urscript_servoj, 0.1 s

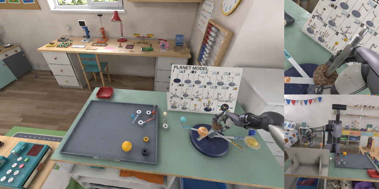R joints 131 107 52 100 -84 -55 10, 437 -419 935, 6 37 -93, 99 -17 0, 38, tips 12 12 105, 20 63 105, 5 63 105, -8 34 54. Torso joints 757. Base. Head -8 41. Camera 134 -15 1439, 75 -10 -65, -14 -99 0
servoj([2.2926, 1.8595, 0.9106, 1.7479, -1.4699, -0.9552, 0.1707])
rq_move(135)
set_thumb([0.012, 0.012, 0.105])
set_index([0.020, 0.063, 0.105])
set_middle([0.005, 0.063, 0.105])
set_ring([-0.008, 0.034, 0.054])
set_torso([0.757])
set_base([0.000, 0.000, 0.0000])
set_head([-0.1390, 0.7137])

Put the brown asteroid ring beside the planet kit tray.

servoj([2.2962, 1.8617, 0.9343, 1.7544, -1.4727, -0.9814, 0.1805])
rq_move(182)
set_thumb([0.013, 0.028, 0.102])
set_index([0.019, 0.056, 0.105])
set_middle([0.005, 0.055, 0.104])
set_ring([-0.008, 0.034, 0.052])
set_base([0.000, 0.000, 0.0001])
